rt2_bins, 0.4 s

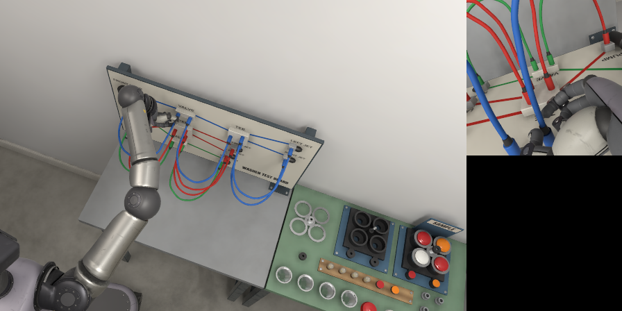R 608 -306 330, 23 -89 -39, 12 43 -90, 8, tips 14 25 90, 15 54 92, 5 37 62, -8 33 56. Base. Camera -22 -455 1443, 45 -3 -89, 15 -98 11

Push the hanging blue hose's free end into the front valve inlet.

0 128 134 131 128 128 128 227 128 128 128 128 128 128 128 128 128 128 128 128 128 128 128
